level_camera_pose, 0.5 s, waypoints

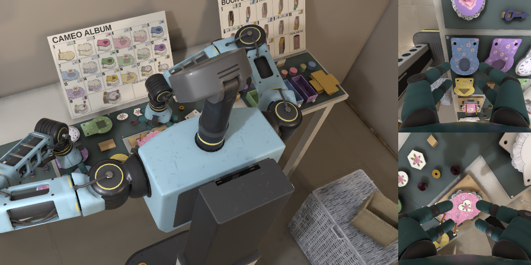R -4 1136 843, 3 100 8, 97 -1 -23, 33, tips 19 -24 109, 19 24 109, -19 25 110, -19 -25 110. L -243 1135 663, 19 98 10, -47 0 88, 48, tips 19 32 131, 19 -32 131, -19 -32 131, -19 32 131. Base. Camera 1204, 10 80 59, 99 -12 0
R499784461503600508597499477033t500500500i500500500m500500500r500500500 L439784416519598510453500588048t500500500i500500500m500500500r500500500 B500500500

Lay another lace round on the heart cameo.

R499783461503600507597499477048t500489512i500511512m500510511r500489512 Lt500501500i500499500m500501500
